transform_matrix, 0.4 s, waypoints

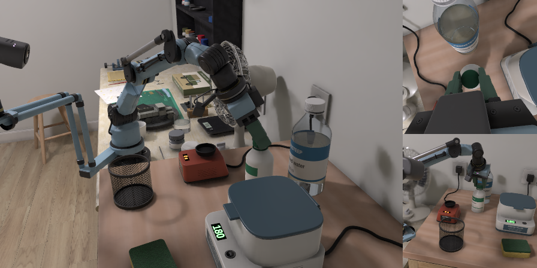R 526 -213 152, 44 22 -87, 43 -90 0, 35. Camera 674 -913 519, -35 82 -45, 93 37 -3
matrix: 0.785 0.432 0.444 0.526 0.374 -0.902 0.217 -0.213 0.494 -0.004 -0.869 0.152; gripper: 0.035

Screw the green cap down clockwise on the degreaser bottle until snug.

matrix: 0.784 0.433 0.444 0.527 0.375 -0.901 0.217 -0.213 0.494 -0.004 -0.869 0.152; gripper: 0.000
